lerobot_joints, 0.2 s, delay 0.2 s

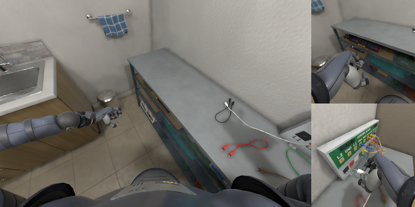R joints 75 118 -85 132 46 -101 163, 246 -629 216, 38 -41 -83, -73 -68 0, 2, tips 18 34 107, 18 56 109, 6 45 62, -10 44 56, -22 43 50. L joints 74 78 -105 128 52 -20 69, 412 182 90, -10 -57 -82, -98 18 0, 13, tips 17 -27 107, 17 -67 107, 7 -44 74, -10 -40 66, -22 -39 60. Torso joints 750. Base. Head -2 52. Camera 125 -3 595, 62 -2 -79, -3 -100 0
{"right_j1.pos": 74.6, "right_j2.pos": 117.8, "right_j3.pos": -84.6, "right_j4.pos": 131.9, "right_j5.pos": 46.0, "right_j6.pos": -100.5, "right_j7.pos": 163.1, "right_grip.pos": 2, "right_thumb_x.pos": 18.3, "right_thumb_y.pos": 33.8, "right_thumb_z.pos": 106.9, "right_index_x.pos": 18.3, "right_index_y.pos": 56.0, "right_index_z.pos": 109.2, "right_middle_x.pos": 6.2, "right_middle_y.pos": 45.1, "right_middle_z.pos": 61.7, "right_ring_x.pos": -10.4, "right_ring_y.pos": 43.9, "right_ring_z.pos": 55.5, "right_little_x.pos": -22.0, "right_little_y.pos": 42.7, "right_little_z.pos": 50.5, "left_j1.pos": 73.8, "left_j2.pos": 78.5, "left_j3.pos": -104.9, "left_j4.pos": 128.2, "left_j5.pos": 51.5, "left_j6.pos": -20.2, "left_j7.pos": 68.8, "left_grip.pos": 14, "left_thumb_x.pos": 16.8, "left_thumb_y.pos": -27.3, "left_thumb_z.pos": 106.7, "left_index_x.pos": 17.3, "left_index_y.pos": -67.1, "left_index_z.pos": 107.2, "left_middle_x.pos": 6.5, "left_middle_y.pos": -43.6, "left_middle_z.pos": 74.0, "left_ring_x.pos": -10.0, "left_ring_y.pos": -40.2, "left_ring_z.pos": 66.2, "left_little_x.pos": -21.6, "left_little_y.pos": -39.2, "left_little_z.pos": 59.7, "t1.pos": 750.1, "forward.pos": 0.0, "left.pos": 0.0, "turn_left.pos": 0.0, "pan.pos": -1.9, "tilt.pos": 51.8}

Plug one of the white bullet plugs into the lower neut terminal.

{"right_j1.pos": 73.5, "right_j2.pos": 119.1, "right_j3.pos": -92.8, "right_j4.pos": 122.3, "right_j5.pos": 44.4, "right_j6.pos": -94.3, "right_j7.pos": 167.8, "right_grip.pos": 0, "right_thumb_x.pos": 19.3, "right_thumb_y.pos": 50.8, "right_thumb_z.pos": 96.9, "right_index_x.pos": 22.4, "right_index_y.pos": 39.0, "right_index_z.pos": 97.2, "right_middle_x.pos": 6.2, "right_middle_y.pos": 45.1, "right_middle_z.pos": 62.7, "right_ring_x.pos": -10.4, "right_ring_y.pos": 42.9, "right_ring_z.pos": 55.5, "right_little_x.pos": -22.0, "right_little_y.pos": 41.7, "right_little_z.pos": 50.5, "left_j1.pos": 74.1, "left_j2.pos": 78.6, "left_j3.pos": -104.9, "left_j4.pos": 128.4, "left_j5.pos": 52.0, "left_j6.pos": -20.4, "left_j7.pos": 68.5, "left_grip.pos": 14, "left_thumb_x.pos": 16.8, "left_thumb_y.pos": -27.4, "left_thumb_z.pos": 106.7, "left_index_x.pos": 18.0, "left_index_y.pos": -67.4, "left_index_z.pos": 107.3, "left_middle_x.pos": 6.5, "left_middle_y.pos": -43.6, "left_middle_z.pos": 74.2, "left_ring_x.pos": -10.1, "left_ring_y.pos": -40.4, "left_ring_z.pos": 66.2, "left_little_x.pos": -21.2, "left_little_y.pos": -39.3, "left_little_z.pos": 59.2, "t1.pos": 748.3, "forward.pos": 0.0, "left.pos": 0.0, "turn_left.pos": 0.0, "pan.pos": -1.9, "tilt.pos": 51.8}
